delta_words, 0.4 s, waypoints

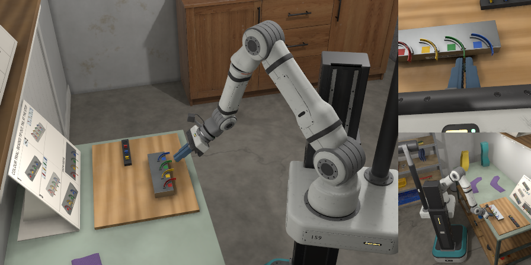R -115 1041 1332, -76 63 -15, -19 0 98, 4. Base. Camera 1877, -2 57 82, 100 4 0

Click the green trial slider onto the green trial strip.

R left 9 near 2 ccw 1 close 4 B500500500
